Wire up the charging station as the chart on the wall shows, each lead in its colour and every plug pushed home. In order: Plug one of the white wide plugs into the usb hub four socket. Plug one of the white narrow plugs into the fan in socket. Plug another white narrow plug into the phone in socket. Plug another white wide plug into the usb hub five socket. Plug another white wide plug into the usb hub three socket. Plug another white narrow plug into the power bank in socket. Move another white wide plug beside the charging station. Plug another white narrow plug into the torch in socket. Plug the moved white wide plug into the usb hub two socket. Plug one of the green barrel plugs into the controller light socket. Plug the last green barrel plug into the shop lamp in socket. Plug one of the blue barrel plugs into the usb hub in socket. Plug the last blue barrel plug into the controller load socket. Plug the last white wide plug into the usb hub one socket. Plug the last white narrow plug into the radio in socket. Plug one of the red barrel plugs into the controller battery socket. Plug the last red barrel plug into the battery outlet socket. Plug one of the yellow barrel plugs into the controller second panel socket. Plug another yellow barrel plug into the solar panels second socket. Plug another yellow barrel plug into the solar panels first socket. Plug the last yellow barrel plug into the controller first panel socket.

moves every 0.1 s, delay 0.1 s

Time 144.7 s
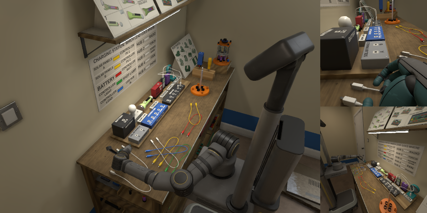C536 R445729467449567554573500569014t514521590i514558592m505537562e521690388

R490512515500498500500
R484520524500496500500
R481526528500496500500
R484527523500496500500
R489527516e491506521
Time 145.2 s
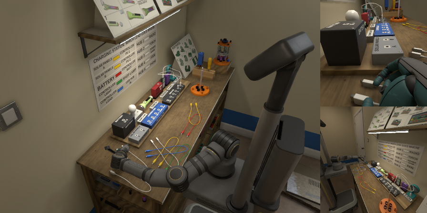C536 R440736474447567552570499571014t514521590i514558592m505537562e517692394

R494520507
R498514503
hold
hold
hold
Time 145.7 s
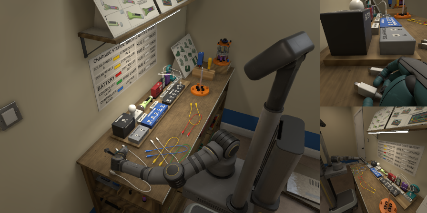C536 R437743476446567552569499573014t514521590i514558591m505537562e515695400

hold
R500496501
R500493501
R498493501
R496497500
R496502500
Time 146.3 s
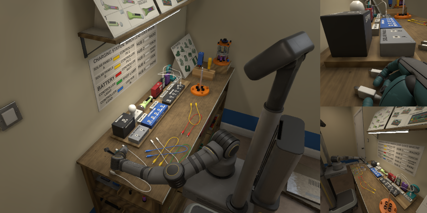C536 R437741476446567551569499573014t514521590i514558591m505537562e515694400

R497506500
hold
hold
R501501501
hold
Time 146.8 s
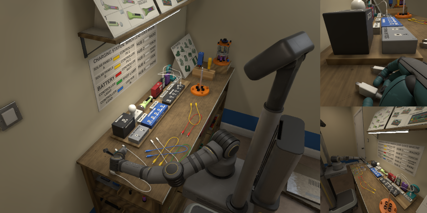C536 R436743476446567551569499573014t514521590i514558591m505537562e514694402

hold
hold
hold
Rt500505500i500495500
hold
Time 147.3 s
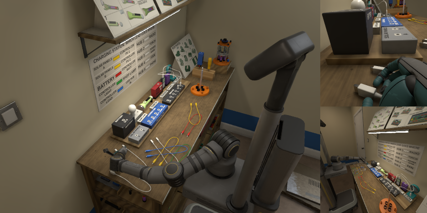C536 R436743476446567551569499573014t515521590i514558591m505537562e514694401

hold
Ri501495500
Rt500502500i501495500
hold
Rt499503500i500495500
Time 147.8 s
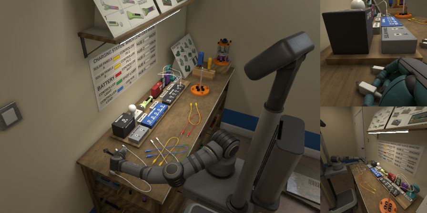C536 R436743476446567551569499573005t515526590i515550592m505537562e514694401

Ri500495500
Rt499498500i500495500
Rt500501499i501498499
R500500501t501508497i502493496m500500498
Rt501513495i502489493m500500497
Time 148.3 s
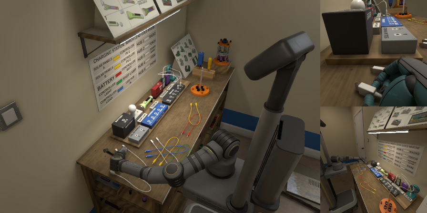C536 R436743476446567551569499573003t515526590i516546592m505537562e514694401

Rt501510496i501492495
Ri501492495m500500497
Rt501510496i501492495
Rm500500497
R500498501
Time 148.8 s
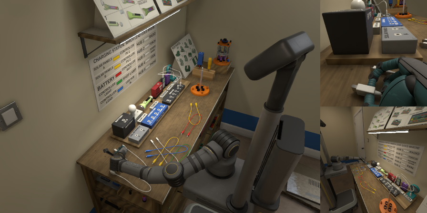C536 R436743476446567551569499573002t515527591i521545592m505538559e514694401

R500496501i495493496
R500491501t502512495i496493496m500500497
R500484501t502510495
R500475501t502509496i500493496
R500467501t501507497i496495497m500500498
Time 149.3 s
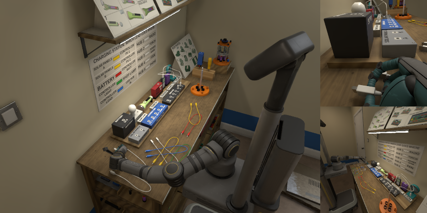C536 R436739476446567551569499573002t513527591i521544592m505538557e514693401

R501465501t502508497i496495497m500500498
R501468501m500500498
R501477500m500500498
Rm500500498
R500495501
